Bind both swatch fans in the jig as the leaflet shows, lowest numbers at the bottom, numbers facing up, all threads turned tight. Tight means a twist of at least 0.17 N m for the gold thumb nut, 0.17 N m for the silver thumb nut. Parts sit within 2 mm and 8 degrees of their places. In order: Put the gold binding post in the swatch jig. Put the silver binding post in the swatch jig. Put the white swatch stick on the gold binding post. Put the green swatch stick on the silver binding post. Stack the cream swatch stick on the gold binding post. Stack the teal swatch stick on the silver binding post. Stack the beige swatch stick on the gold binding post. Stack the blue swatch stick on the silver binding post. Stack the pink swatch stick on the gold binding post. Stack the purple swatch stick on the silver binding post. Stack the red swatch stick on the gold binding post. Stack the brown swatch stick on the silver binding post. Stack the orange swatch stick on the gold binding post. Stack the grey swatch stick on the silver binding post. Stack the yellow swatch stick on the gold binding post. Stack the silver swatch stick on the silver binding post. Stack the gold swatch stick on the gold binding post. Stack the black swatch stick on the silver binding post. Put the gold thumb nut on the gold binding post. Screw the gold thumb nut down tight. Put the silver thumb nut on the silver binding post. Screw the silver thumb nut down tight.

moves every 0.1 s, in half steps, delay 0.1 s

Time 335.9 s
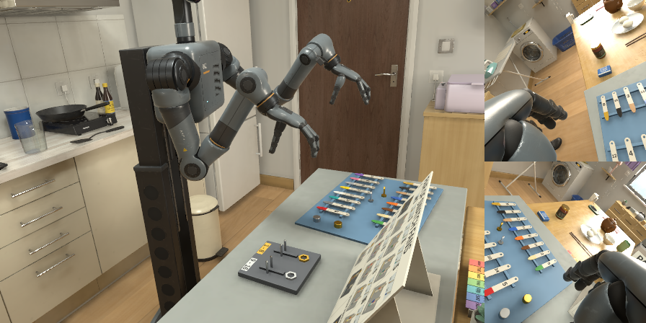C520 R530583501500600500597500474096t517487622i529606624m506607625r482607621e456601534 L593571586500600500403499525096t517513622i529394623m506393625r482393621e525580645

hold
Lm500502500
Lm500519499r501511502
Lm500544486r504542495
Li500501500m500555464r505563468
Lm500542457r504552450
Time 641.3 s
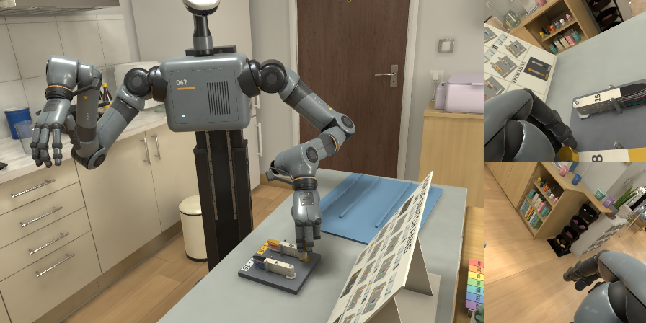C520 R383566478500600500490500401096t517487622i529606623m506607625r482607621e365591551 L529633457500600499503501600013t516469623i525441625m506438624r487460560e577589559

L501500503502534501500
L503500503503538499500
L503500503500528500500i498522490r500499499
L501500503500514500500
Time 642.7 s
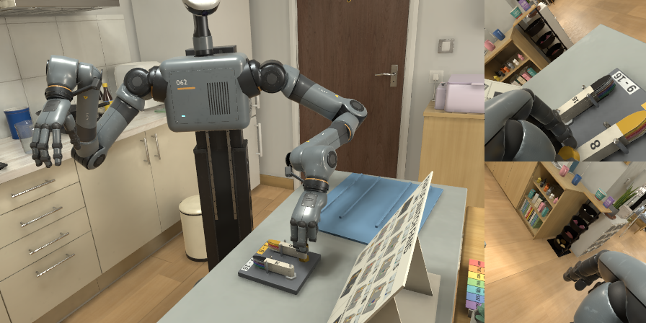C520 R383566477500600500490500401096t517487622i529606623m506607625r482607621e365591551 L529633457500600500549500587012t519469623i525441625m506439625r487458557e586576555

Lt501466484m500518491r500499500
hold
L501500503503502499500
L501500503503514499500
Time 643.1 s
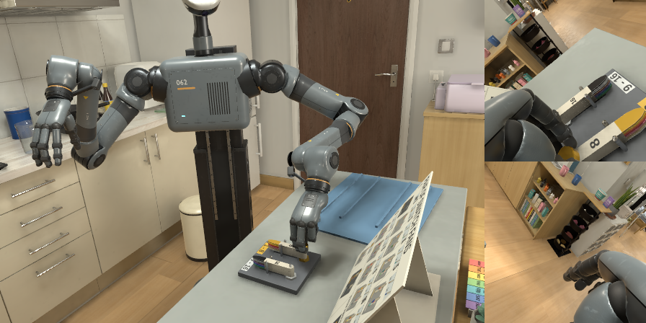C520 R383566477500600500490500401096t517487622i529606623m506607625r482607621e365591551 L529633457500600499551501586012t519469623i525441625m506439625r486457557e586576555

L503500503500526500500
L503498503500532500500
L503498503500532500500
L501498503500520500500
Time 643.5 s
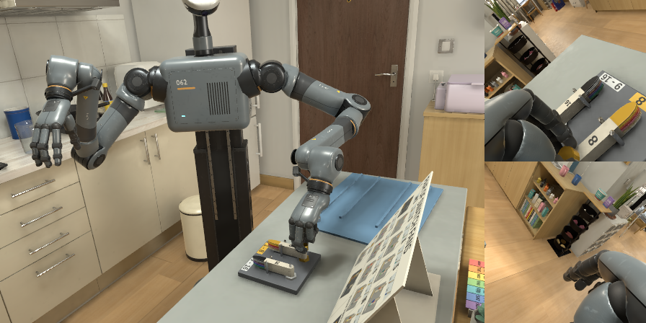C520 R383566477500600500490500401096t517487622i529606623m506607625r482607621e365591551 L529633457500600499561501579012t519469623i525441625m506439625r486457557e588572553

L501498503
Lt500466484
L501498503503502499500
hold
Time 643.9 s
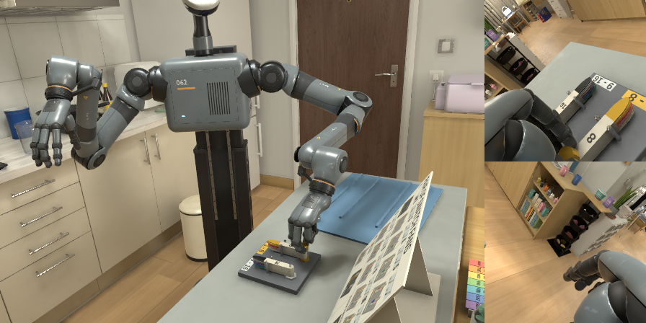C520 R383566477500600500490500401096t517487622i529606623m506607625r482607621e365591551 L529633457500600499570501572012t519469623i525441625m506439625r486457557e588570551

hold
L503498503500508500500
L503498503500514500500
hold
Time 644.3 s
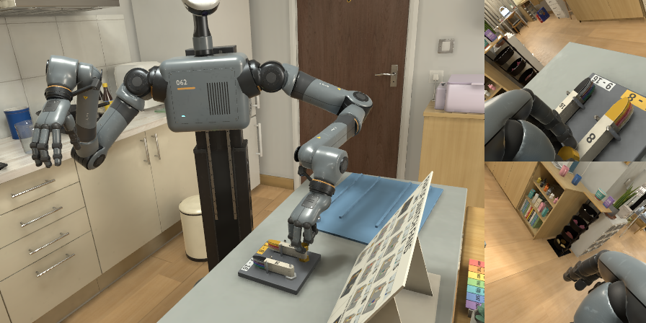C520 R383566477500600500490500401096t517487622i529606623m506607625r482607621e365591551 L529633457500600500570500571012t518469623i525441625m506439625r486457557e588569551

hold
L501498503501502498500
hold
hold
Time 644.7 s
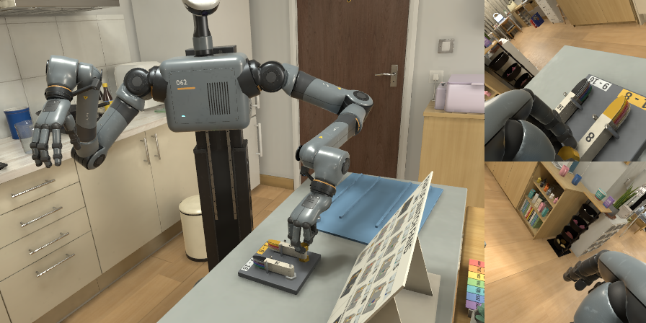C520 R383566477500600500490500401096t517487622i529606623m506607625r482607621e365591551 L529633457500600500574501567012t518469623i525441625m506439625r486457557e588569550

L501500503500492500500t500474489i499517493m500514493
L501500503500482500500t501491497i500506498m500505498
L501498503500482500500t502500500i500499500m500501500
L501500503501488498500t502501500i500498500m500499500
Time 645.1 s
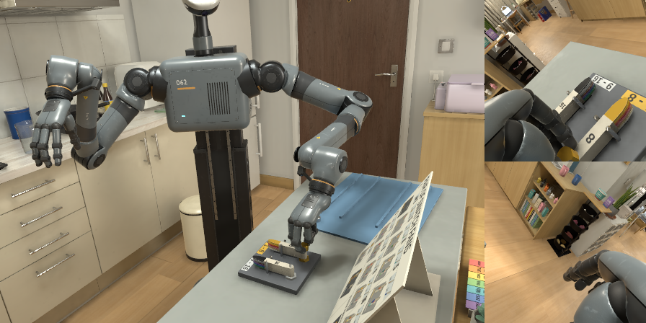C520 R383566477500600500490500401096t517487622i529606623m506607625r482607621e365591551 L529633457500600499568501573014t516470623i525440625m506438625r486457557e588570551

L502498501501494498500t501501500i500498500m500499500
R500500500 L502498501t501501500i500498500m500498500
L502496501t500504500i501494500m500495500r500501501
L502494501t500510500i501486499m500489499r500501505
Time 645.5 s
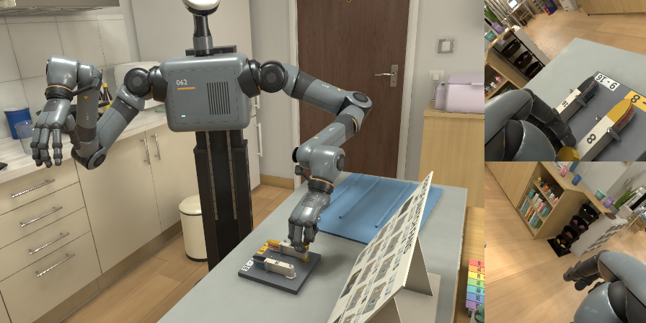C520 R383566478500600500490500401096t517487622i529606623m506607625r482607621e365591551 L529633458500600500565500576019t518472623i525437626m506435625r486457557e588570552

Lt499509500i502484498m500488499r500503507
Li501491499m500493499r500502507
Li500499500m500499500r500501505
Lr500500503
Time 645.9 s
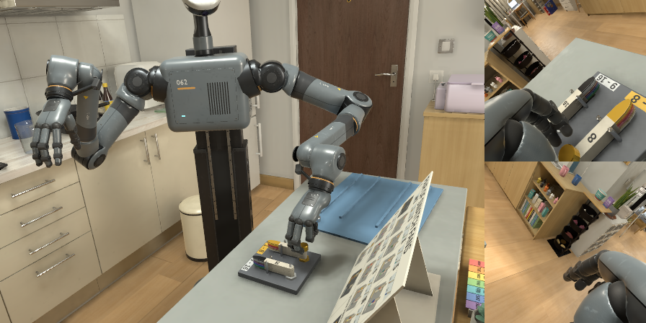C520 R383566478500600500490500401096t517487622i529606623m506607625r482607621e365591551 L530632458500600500565500576041t517481623i526423624m506424624r487460563e588570552

L498498499500494500500
L498500499500466500500i500501500r500500501
L499500502499436502500
L497498503499422502500
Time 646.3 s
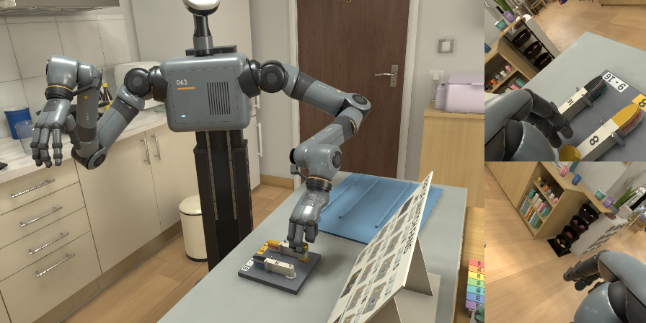C520 R383566477500600500490500401096t517487622i529606623m506607625r482607621e365591551 L529632457500600500552500586040t517482623i526425625m506425624r487460566e588572554

L497498501500420500500
L499500497500420500500
L499502497498424499500
L499500497499452497500
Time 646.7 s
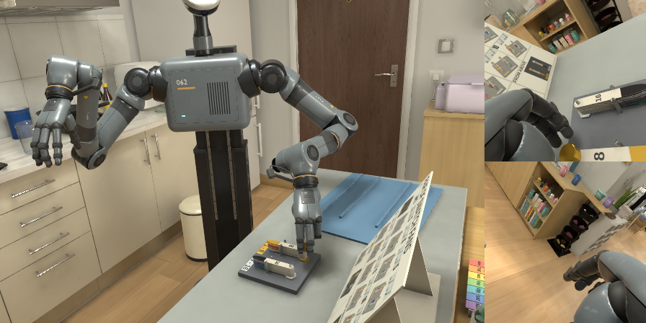C520 R383566478500600500490500401096t517487622i529606623m506607625r482607621e365591551 L529632458499600500496500600040t517482623i526425625m506425624r487460567e579587558

L498500499501482498500
hold
L500500500500500500500
hold
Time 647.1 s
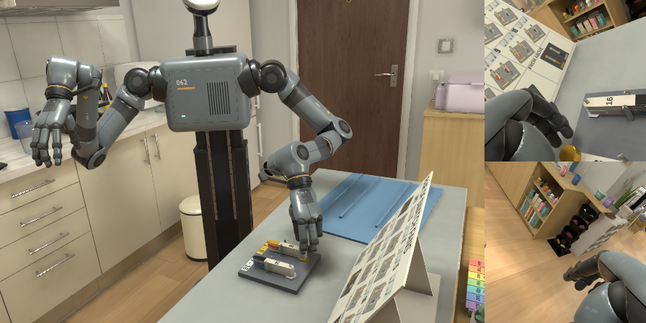C520 R383566478500600500490500401096t517487622i529606623m506607625r482607621e365591551 L529632457500600500481500598040t517482623i526425625m506425624r487460567e574592557

hold
R500500500
L500500500
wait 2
L500504500t500495500i500505500m500505500
L501506498
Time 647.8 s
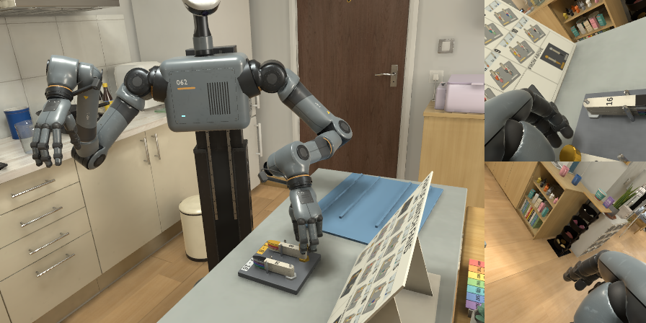C520 R383566478500600500490500401096t517487622i529606623m506607625r482607621e365591551 L529632457500600500482500598040t517482623i526425625m506425624r487460567e574592557

Li500505500m500505500
Lt500496500i500505500m500505500
Li500505500m500505500
L500500500t500497500i500505500m500505500
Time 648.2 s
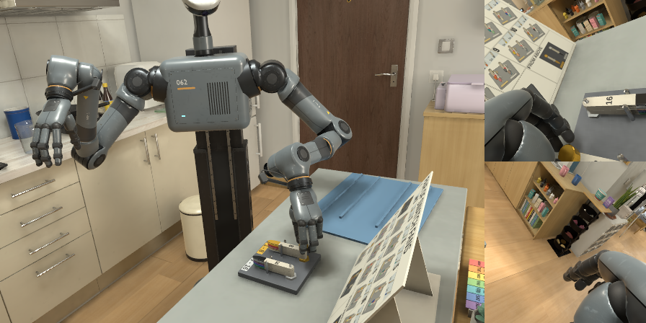C520 R383566478500600500490500401096t517487622i529606623m506607625r482607621e365591551 L529633457500600500481500598027t517476623i525432625m506432624r487460567e573593557

L500502500t500496500i500505500m500505500
Li500505500m500505500
Lt500496500i500505500m500501500
Lt500496500i500500499m500499500
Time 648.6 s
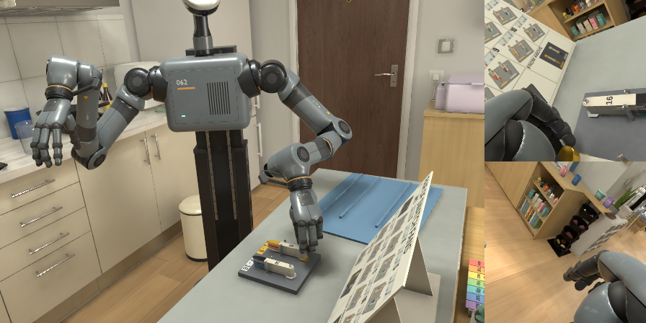C520 R383566478500600500490500401096t517487622i529606623m506607625r482607621e365591551 L529633457500600500481500598019t517473624i525437625m506437625r487460567e573593557

L499502502t501488497i500506498m500506497r500500499
Lt502477492i499512496m500513495r500500497
Lt502475490i499515495m500514494
Li499515495m500514494r500500497
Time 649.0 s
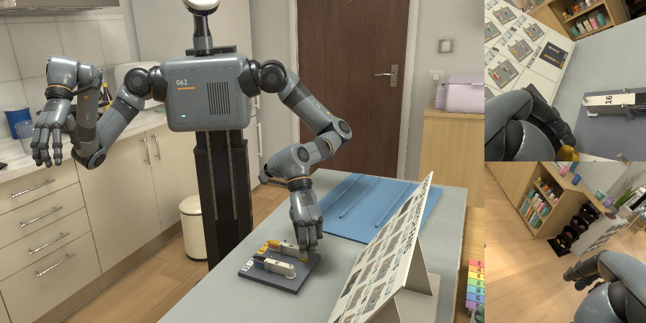C520 R383566478500600500490500401096t517487622i529606623m506607625r482607621e365591551 L529633457500600500482500598015t517469623i525438624m506438624r487460565e573593557

Lt503476491r500500497
Lr500500497
Lr500500497
hold
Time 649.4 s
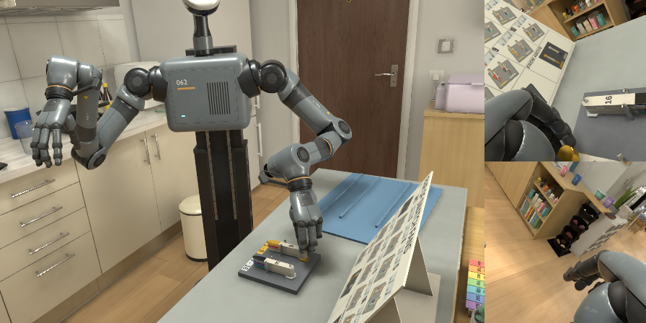C520 R383566478500600500490500401096t517487622i529606623m506607625r482607621e365591551 L529634457500600500482500598014t516469623i525438624m506439624r487460561e573593557

Lr500499497
hold
L501500503
Lt504476491r500499499
hold
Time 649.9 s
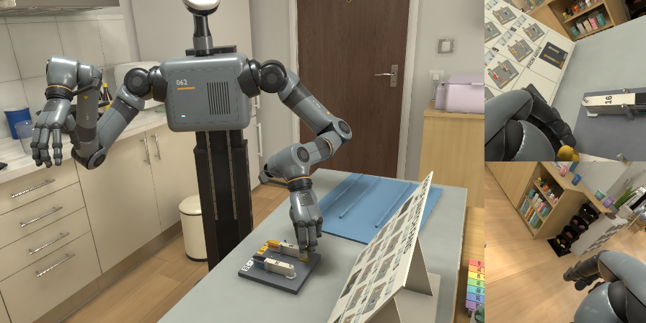C520 R383566478500600500490500401096t517487622i529606623m506607625r482607621e365591551 L529633457500600500482500598014t516469623i525438624m506439624r487459558e573593557

Lt504472489i499516494m500515493r500499499
L499500502500508500500t505467486i498519493m500517492r500499499
L499500502500522500500t506466484i498520492m500518491
L499498502500534500500
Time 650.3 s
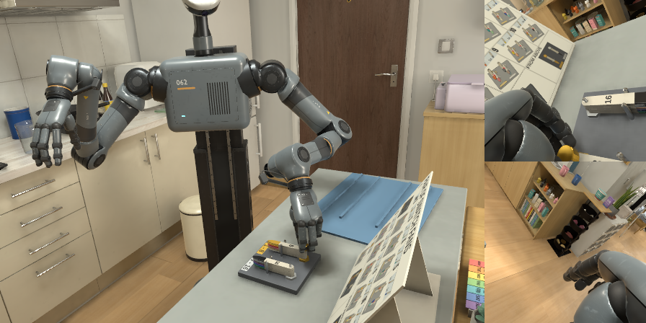C520 R383566478500600500490500401096t517487622i529606623m506607625r482607621e365591551 L529634457500600500482500598014t516469623i525439624m506439624r487458557e574592558

L501498503500538500500
L501498503500528500500t503467485
L499500502500514500500
hold
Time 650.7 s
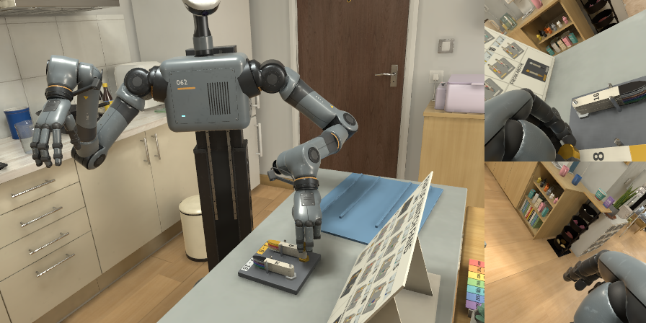C520 R383566477500600500490500401096t517487622i529606623m506607625r482607621e365591551 L529633457500600499507501600012t520468623i525438625m506440624r486457556e579587559

hold
L499500502502516501500
L499500502502530501500
L501500504500524500500t499468485
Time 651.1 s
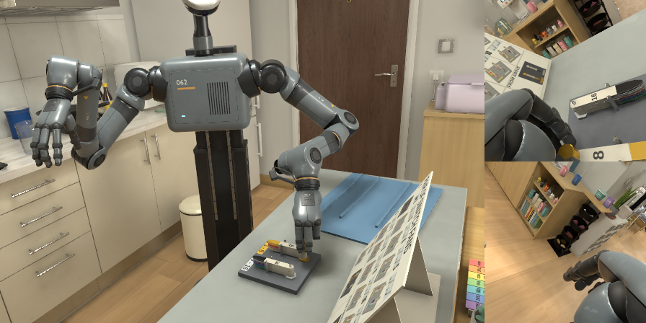C520 R383566477500600500490500401096t517487622i529606623m506607625r482607621e365591551 L529634457500600500513500599012t521468623i525438625m506440624r486457556e580585558

L499498504500510500500
hold
hold
L499498504500488500500t498476490i499516494m500512494
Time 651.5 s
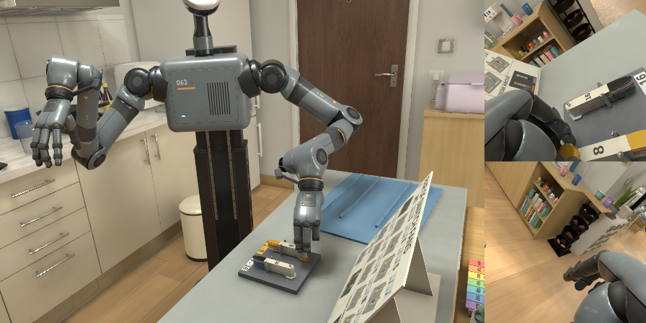C520 R383566477500600500490500401096t517487622i529606623m506607625r482607621e365591551 L529634457500600500523500597012t522468623i525438625m506441624r486457556e582583558

L499498504500474500500t499491497i500506498m500504498
L499500504500476500500t500501500i500499500m500499500
L499500504502484501500t500501500i500499500e492508498
L499498504502490501500t500502500i500499500m500499500
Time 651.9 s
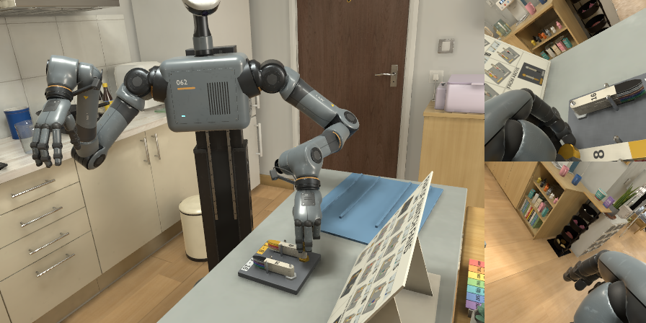C520 R383566477500600500490500401096t517487622i529606623m506607625r482607621e365591551 L529633457500600499511501599014t521468623i525437625m506439624r486457556e579586559

Lt500502500i500499500m500499500
L499496502t499505500i500495500m500495500r500501502
L497494501t498511500i501489499m500488499r500501505
Lt497509501i501488499m500486499r500503506
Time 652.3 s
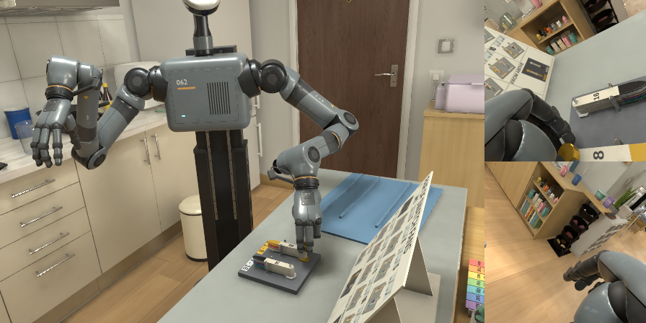C520 R383566478500600500490500401096t517487622i529606623m506607625r482607621e365591551 L529633458500600500506500600020t521472623i525433625m506435625r486457557e579586559

Lt497506501i501494500m500491500r500502506
Li500499500m500498500r500501505
Lt498501500i500502501m500502501r500500504
Lt499495499i500502500
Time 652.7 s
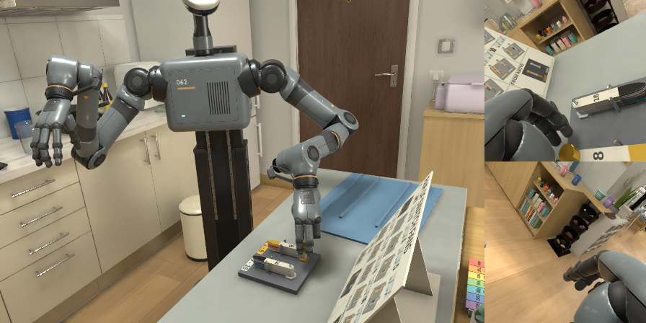C520 R383566478500600500490500401096t517487622i529606623m506607625r482607621e365591551 L529632458500600500506500600041t518481624i526423625m506423624r487460563e579586558

L501500498t499494500i500505500m500504500
L499502497t500495500i499506500m500505500
L501504498t500497500m500505500
Lt500496500i499505500m500505500
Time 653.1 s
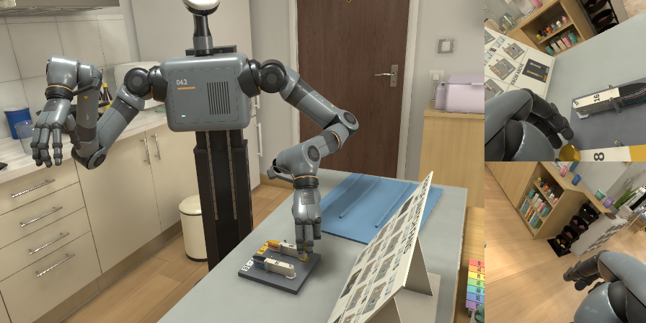C520 R383566478500600500490500401096t517487622i529606623m506607625r482607621e365591551 L529633457500600500506500600031t517476624i526428625m506428625r487460566e579587558

Li499506500m500505500
Lt500496500i499506500m500505500
Lt500496500i499506500m500505500
L500502500t500496500i499506500m500505500
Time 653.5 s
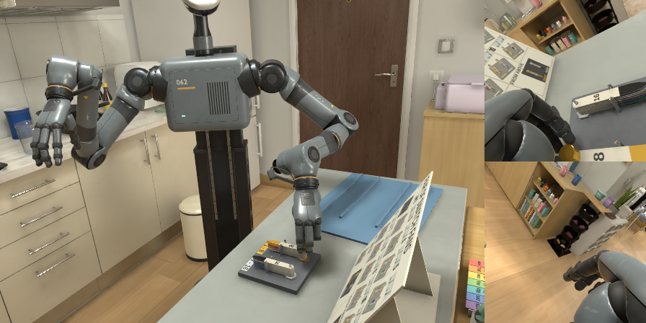C520 R383566478500600500490500401096t517487622i529606623m506607625r482607621e365591551 L529633457500600500506500600022t517473624i525434625m506433625r487460566e579587558

Lt500501500i500501500m500505500
Lt501487496i499508497m500506497r500500499
Lt503472489i499514494m500511494r500500497
L499502502t504467486i499516494m500513493
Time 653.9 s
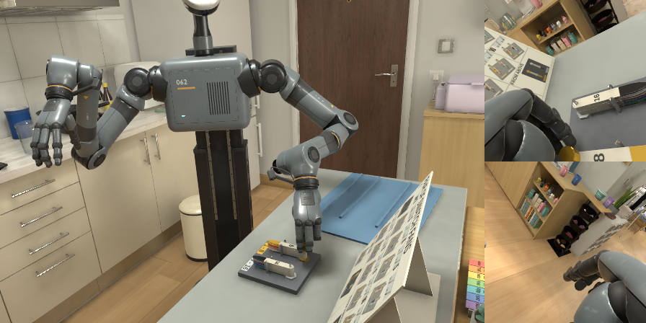C520 R383566478500600500490500401096t517487622i529606623m506607625r482607621e365591551 L529633457500600500506500600018t517472624i525437625m506437625r487460566e579587558

Lt503474490i499513495m500511495r500500497
Lr500500497
Lt504476491r500500497
Lr500500497
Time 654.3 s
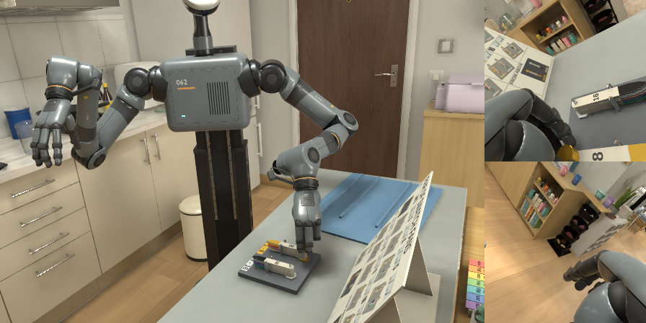C520 R383566477500600500490500401096t517487622i529606623m506607625r482607621e365591551 L529633457500600500506500600014t516469623i525439624m506437624r487460563e579587558

L500498500500504500500
L500498500500516500500r500499497
L502498501500530500500
L501500503500536500500t504474490i499514495m500512495
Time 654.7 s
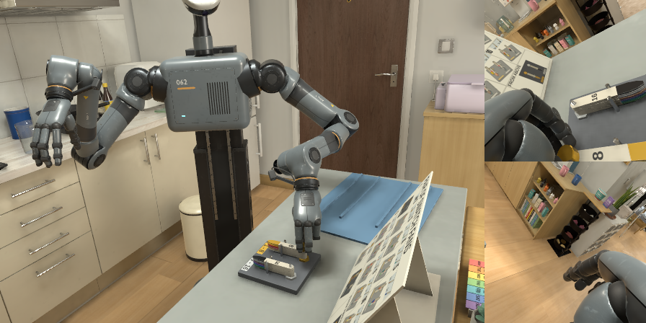C520 R383566478500600500490500401096t517487622i529606623m506607625r482607621e365591551 L529633457500600500511500599014t517469623i525439624m506438624r487460559e580586558

L501498503500534500500t504471488i499517494m500513494r500499499
L499498502500522500500t503468485i498519492m500515493
Lt502467484i498521491r500499499
Lr500499499
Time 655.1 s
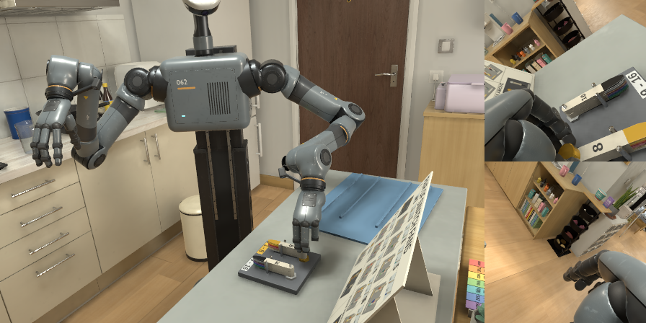C520 R383566477500600500490500401096t517487622i529606623m506607625r482607621e365591551 L529633457500600499533500595013t520467623i525437625m506438624r487458557e584579557

Lt501468485m500515493
L499498502500502500500
L497498501502514501500
L497498501502528501500
L499498502500532500500t500468485
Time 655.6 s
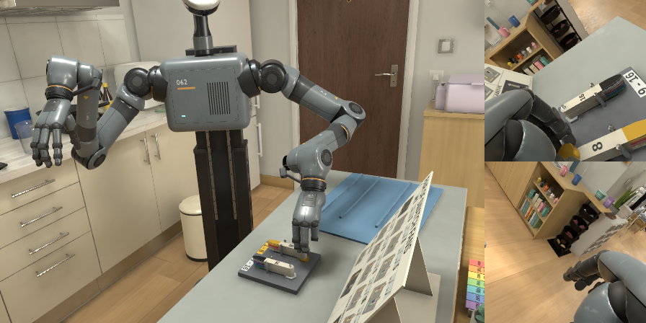C520 R383566477500600500490500401096t517487622i529606623m506607625r482607621e365591551 L529633457500600500537500593012t520467623i525437625m506438624r486457556e585578556

L499498502500530500500
L499498502500520500500
Lt498468485i498521492
hold
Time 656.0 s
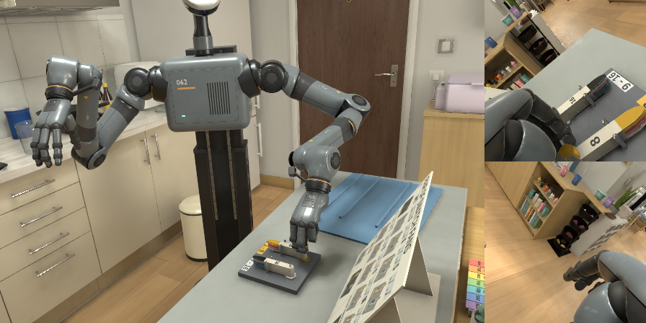C520 R383566477500600500490500401096t517487622i529606623m506607625r482607621e365591551 L529633457500600499554500584012t521467623i525438625m506439624r486457556e587572554

hold
L499498504500488500500t498483494i499511497m500508497
L499500504500474500500t501500500i500500499m500501500
L499500504502476501500t500501500i500499500m500499500
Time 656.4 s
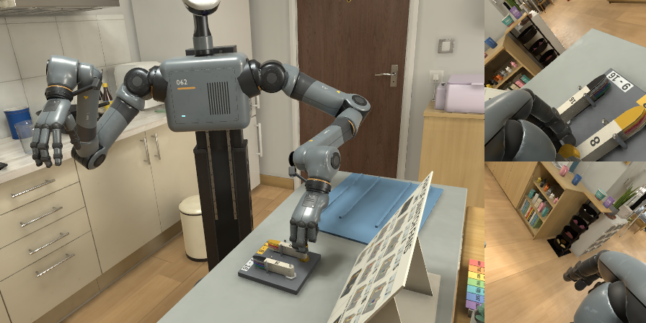C520 R383566477500600500490500401096t517487622i529606623m506607625r482607621e365591551 L529633457500600499551500586013t521467623i525438625m506438624r486457556e587573554

L499500504502484501500t500501500i500499500m500499500
L499498504500492500500t500501500i500499500m500499500
Lt500502499i500498499m500498499
L499496502t498509500i501492500m500492500r500501504
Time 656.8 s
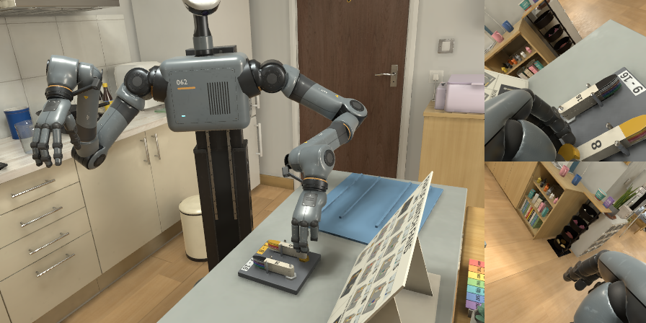C520 R383566478500600500490500401096t517487622i529606623m506607625r482607621e365591551 L529633457500600500539500592018t521470623i525435625m506436624r486457556e585577556

L500494500t497511501i501490500m500487500r500501505
L500494500t497509501r500501505
Li500497500m500496500r500501505
Lt499501500m500501500r500501505
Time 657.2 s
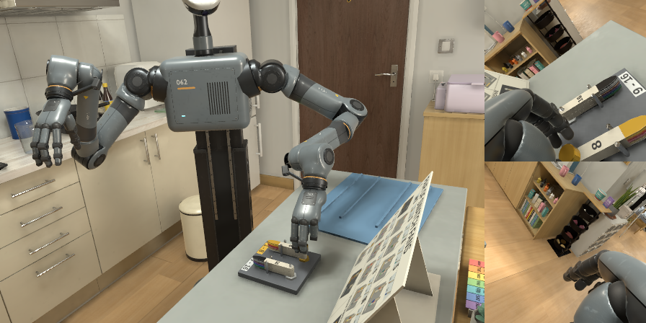C520 R383566478500600500490500401096t517487622i529606623m506607625r482607621e365591551 L529632458500600500539500592035t519478624i526427625m506426624r487458560e586577556

Lr500501504
L500496500t499500500
L500478500r500500501
L500460500
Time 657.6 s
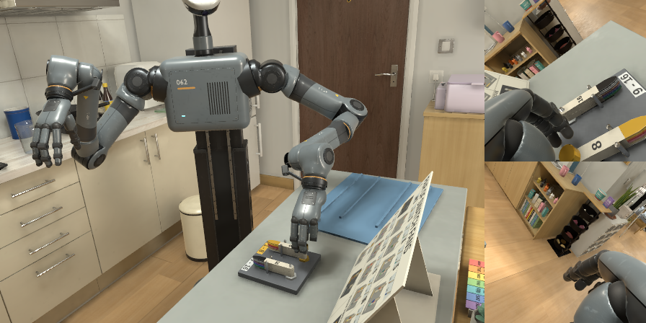C520 R383566478500600500490500401096t517487622i529606623m506607625r482607621e365591551 L529632458500600500539500592039t518481624i526425625m506425624r487460566e586576556

L500468500
hold
hold
hold
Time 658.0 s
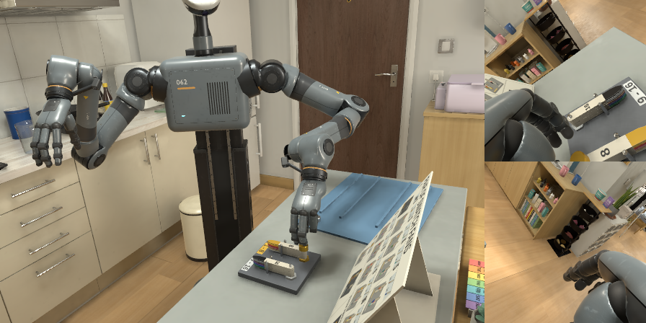C520 R383566478500600500490500401096t517487622i529606623m506607625r482607621e365591551 L529626457500600499539500592039t517481624i526425625m506425624r487460566e587574556

hold
hold
Le487526507
Le472552514
Le459568518
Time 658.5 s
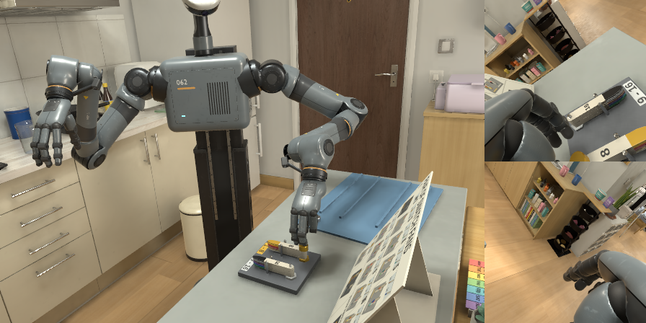C520 R383566478500600500490500401096t517487622i529606623m506607625r482607621e365591551 L529626457500600500539500592039t517481624i526425625m506425624r487460566e586576556

Le453568517
Le448566513
Le442562511
Le439558508
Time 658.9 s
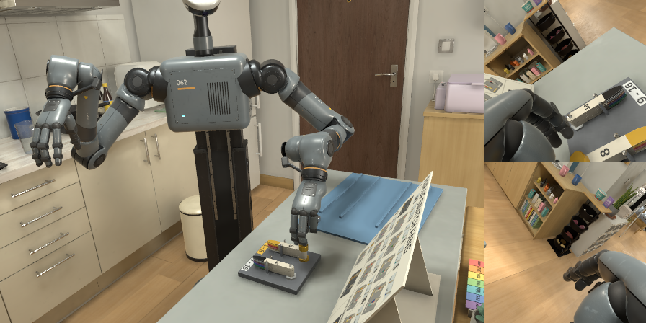C520 R383566478500600500490500401096t517487622i529606623m506607625r482607621e365591551 L529626457500600500539501592039t517481624i526425625m506425624r487460566e576590560

Le435554507
Le430550503
Le430544501
Le454526498
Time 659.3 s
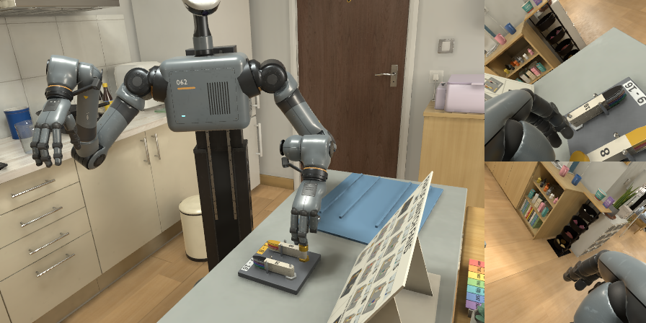C520 R383566478500600500490500401096t517487622i529606623m506607625r482607621e365591551 L529626457500600500539501592039t517481624i526425625m506425624r487460566e562602562

hold
hold
hold
L512492535500508500500t500497500i500503500m500502500
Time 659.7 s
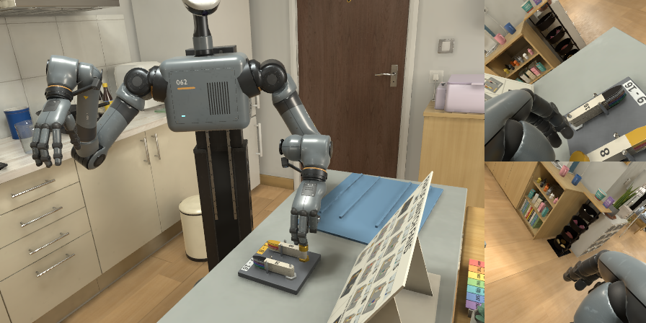C520 R383566478500600500490500401096t517487622i529606623m506607625r482607621e365591551 L529626457500600500539500592039t517481624i526425625m506425624r487460566e556605562

L526486571500516500500t500496500
L534490592500520500500t501484496i499508498m500507498r500500498
L539496602502524501500t500498500i500502500m500503500r500500501
L539500602502524501500t501490498i500506499m500505499r500500499e513472598
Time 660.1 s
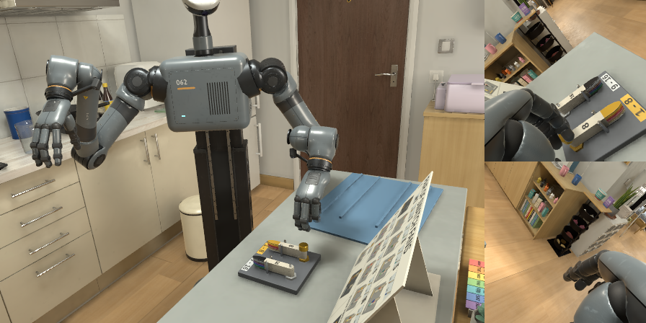C520 R383566478500600500490500401096t517487622i529606623m506607625r482607621e365591551 L534624470500600499548501588030t517475623i526429624m506428624r487460566e561603574

L538502604502524501500t499506502i500498501m500499502r500500501e503468602
L538504604502524501500m500499501e499462602
L536510604500524500500e495458597
L534524597500524500500t500503500e487460586
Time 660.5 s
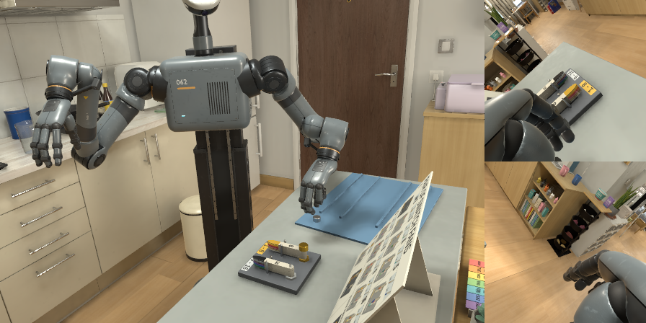C520 R383566477500600500490500401096t517487622i529606623m506607625r482607621e366591551 L542625492500600499563500578027t517474624i526431625m506430625r487460566e562596596

L532538586503522499500e483462572
L524548562503516499500
L515550538502510501500
L507532517
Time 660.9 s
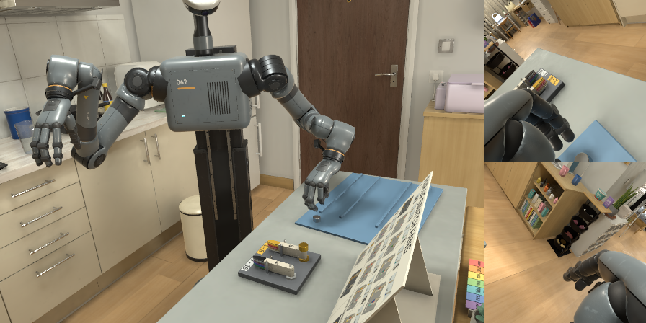C520 R383566478500600500490500401096t517487622i529606623m506607625r482607621e365591551 L549632510501600499574500568030t517477624i526430625m506429625r487460566e558588611

L503510505502502501500
hold
hold
L493514487500490500500
